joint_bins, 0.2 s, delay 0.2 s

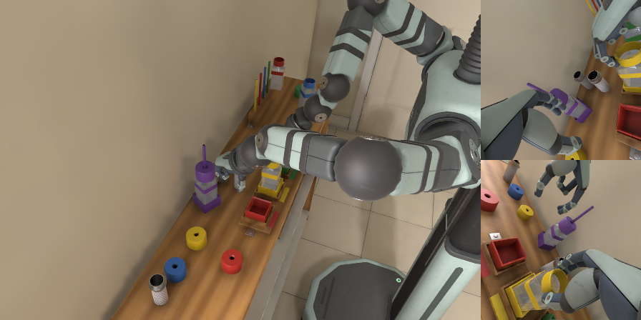R joints 127 -14 55 106 46 14 11, 443 96 134, 1 0 -100, 95 31 1, 34, tips 13 15 104, 21 61 105, 5 62 105, -8 36 47. L joints 139 52 28 115 26 -1 -63, 503 242 169, 1 -1 -100, -87 50 -1, 48, tips 12 -9 104, 20 -70 106, 5 -70 105, -8 -34 55. Torso joints 788. Base. Camera 245 875 875, 26 -69 -68, -93 -37 2

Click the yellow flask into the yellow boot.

128 127 128 127 128 128 128 61 128 128 128 128 128 128 128 128 128 128 128 128 128 128 128 128 128 128 128 153 128 128 128 128 128 128 128 128 128 128 128 128 128 128 128 128
